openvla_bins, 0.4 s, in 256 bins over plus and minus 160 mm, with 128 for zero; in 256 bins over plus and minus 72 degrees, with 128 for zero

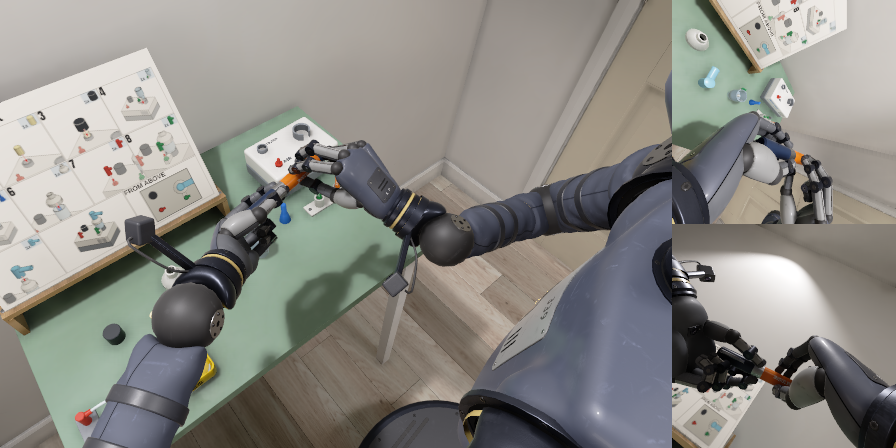R -48 -73 646, -82 -18 54, -30 -67 -68, 13, tips 14 30 125, 23 58 125, 5 58 125, -10 43 56, -22 42 51. L -84 -42 636, 67 -66 34, 47 2 -88, 12, tips 15 -32 124, 24 -60 125, 6 -59 125, -10 -40 65, -21 -39 58. Base. Camera 786, 1 -60 -80

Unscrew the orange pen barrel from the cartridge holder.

128 128 128 128 128 128 1 128 128 128 128 128 128 128 128 128 128 128 128 128 128 128 128 128 128 114 141 121 0 128 128 128 127 130 127 128 128 128 128 128 125 128 128 126 128 128 128
